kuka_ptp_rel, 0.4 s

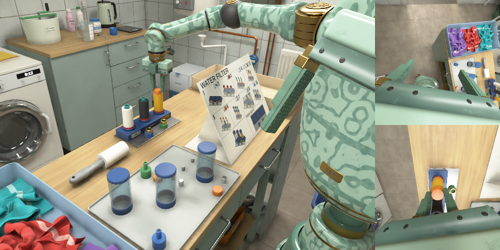R joints 85 85 -102 63 -106 84 -91, 336 -689 147, -1 -1 -100, -69 73 0, 30. L joints 123 46 -93 113 127 -103 109, 466 177 443, 41 -7 -91, 13 -98 13, 110. Torso joints 419. Base. Camera 670 315 598, -37 -78 -51, -91 41 3

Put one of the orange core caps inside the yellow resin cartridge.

R: PTP_REL {A1 -0.13, A2 0.08, A3 -0.04, A4 0.21, A5 0.08, A6 -0.32, A7 0.26}
R: GRIP(44.7)
L: PTP_REL {A1 -0.01, A2 -0.04, A3 0.00, A4 -0.05, A5 0.00, A6 0.00, A7 -0.01}
